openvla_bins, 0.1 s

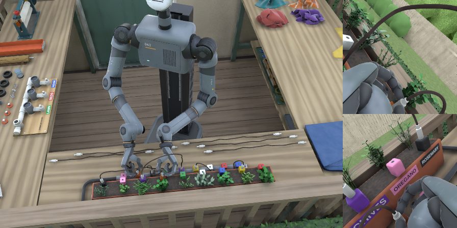R -169 298 1491, 65 76 8, -74 65 -20, 0, tips 17 35 108, 25 57 110, 6 45 63, -14 44 56. L -43 288 1395, -51 81 -28, -86 -46 21, 0, tips 17 -35 108, 25 -57 109, 6 -45 63, -14 -43 57. Base. Camera 1412, -3 -61 -80

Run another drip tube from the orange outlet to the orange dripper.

128 128 128 128 128 128 0 128 128 128 128 128 128 128 128 128 128 128 128 128 128 128 130 129 127 0 128 128 128 128 128 128 128 128 128 128 128 128 128 128 128
